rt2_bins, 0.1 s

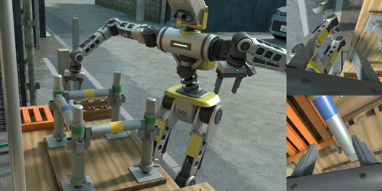R 289 -592 189, 12 -6 -99, -73 67 -12, 64. L 248 317 432, -14 -22 -97, 84 -54 0, 70. Base. Camera 1379 800 814, -74 -58 -34, -64 77 6

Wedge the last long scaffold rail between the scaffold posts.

0 124 117 120 126 129 142 106 128 128 128 128 128 128 93 128 128 128
